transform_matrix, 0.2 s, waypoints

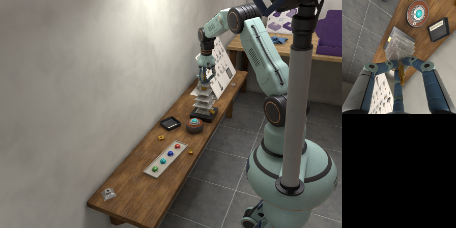R 435 -386 230, 2 1 -100, 100 2 2, 18, tips 0 -12 144, 17 7 146, -18 7 146. Base. Camera -68 991 961, 39 -74 -54, -90 -44 -5
matrix: -0.022 1.000 0.022 0.435 1.000 0.022 0.011 -0.386 0.011 0.022 -1.000 0.230; gripper: 0.018; thumb: 0.000 -0.012 0.144; index: 0.017 0.007 0.146; middle: -0.018 0.007 0.146
base: 0.000 0.000 0.000

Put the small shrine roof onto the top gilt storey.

matrix: -0.023 0.999 0.024 0.436 1.000 0.023 0.009 -0.386 0.009 0.024 -1.000 0.218; gripper: 0.003; thumb: 0.000 -0.010 0.144; index: 0.006 0.005 0.142; middle: -0.006 0.005 0.141
